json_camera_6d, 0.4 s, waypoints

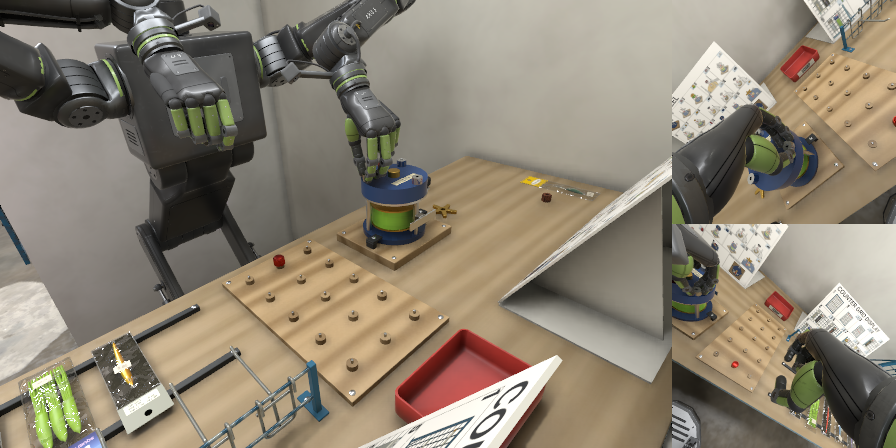R -178 -107 568, 7 87 50, 72 30 -62, 13, tips 18 27 106, 18 67 108, 6 43 74, -10 40 66, -22 39 60. L 56 -92 686, 7 87 50, -53 -39 75, 9, tips 17 -35 123, 24 -60 125, 6 -58 124, -9 -40 62, -21 -39 56. Base. Camera 408, -7 -87 -49
{"right": {"position": [-0.178, -0.107, 0.568], "rotation": [0.690, -0.398, 0.604, 0.721, 0.303, -0.623], "gripper": 0.013, "thumb": [0.018, 0.027, 0.106], "index": [0.018, 0.067, 0.108], "middle": [0.006, 0.043, 0.074], "ring": [-0.010, 0.040, 0.066], "little": [-0.022, 0.039, 0.060]}, "left": {"position": [0.056, -0.092, 0.686], "rotation": [-0.846, 0.315, -0.430, -0.528, -0.390, 0.755], "gripper": 0.009, "thumb": [0.017, -0.035, 0.123], "index": [0.024, -0.060, 0.125], "middle": [0.006, -0.058, 0.124], "ring": [-0.009, -0.040, 0.062], "little": [-0.021, -0.039, 0.056]}, "base": [0.000, 0.000, 0.000]}

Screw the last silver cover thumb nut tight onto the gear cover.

{"right": {"position": [-0.178, -0.106, 0.568], "rotation": [0.690, -0.397, 0.605, 0.721, 0.304, -0.623], "gripper": 0.014, "thumb": [0.018, 0.026, 0.106], "index": [0.017, 0.068, 0.108], "middle": [0.006, 0.044, 0.074], "ring": [-0.010, 0.040, 0.066], "little": [-0.021, 0.039, 0.059]}, "left": {"position": [0.059, -0.092, 0.686], "rotation": [-0.995, 0.027, 0.098, 0.071, -0.498, 0.864], "gripper": 0.000, "thumb": [0.015, -0.048, 0.119], "index": [0.022, -0.052, 0.122], "middle": [0.006, -0.054, 0.122], "ring": [-0.010, -0.040, 0.058], "little": [-0.021, -0.039, 0.053]}, "base": [0.000, 0.000, 0.001]}
